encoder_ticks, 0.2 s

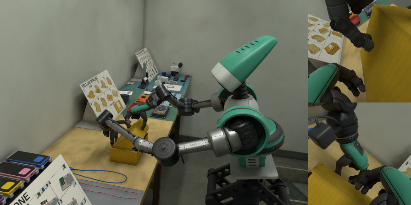R joints 75 20 -55 110 29 -104 60, 542 -8 949, 9 0 -100, 100 1 9, 53, tips 15 12 124, 24 79 125, 6 79 126, -10 40 66, -21 39 60. L joints 78 14 -47 53 85 -76 -53, 646 16 859, -1 -13 -99, -19 97 -13, 28, tips 15 -25 124, 24 -68 125, 6 -69 125, -10 -41 66, -21 -39 59. Torso joints 178. Base. Camera 205 1251 1540, 18 -92 -33, -97 -22 6
2904,2276,1418,3299,2383,866,2727,53,15,12,124,24,79,125,6,79,126,-10,40,66,-21,39,60,2935,2203,1514,2655,3014,1184,1440,28,15,-25,124,24,-68,125,6,-69,125,-10,-41,66,-21,-39,59,178,0,0,2048

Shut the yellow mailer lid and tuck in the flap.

2900,2266,1424,3247,2403,884,2706,40,16,15,124,24,80,125,6,79,126,-10,40,66,-22,39,59,2936,2202,1514,2652,3015,1184,1438,28,15,-25,124,24,-68,125,6,-69,125,-10,-41,66,-21,-39,59,178,0,0,2048
